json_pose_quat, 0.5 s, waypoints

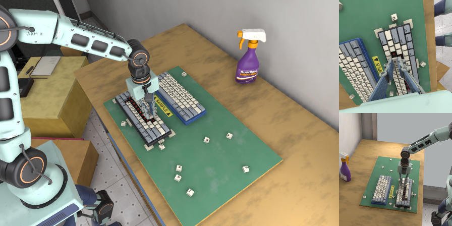R 459 60 1039, 0 1 -100, -100 0 0, 15. Base. Camera 243 -511 1754, 30 56 -77, 83 -55 -8
{"arm": {"position": [0.459, 0.060, 1.039], "rotation": [0.003, -0.706, 0.708, 0.001], "gripper": 0.015}, "base": [0.000, 0.000, 0.000]}

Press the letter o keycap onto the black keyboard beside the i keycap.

{"arm": {"position": [0.459, 0.061, 1.032]}}
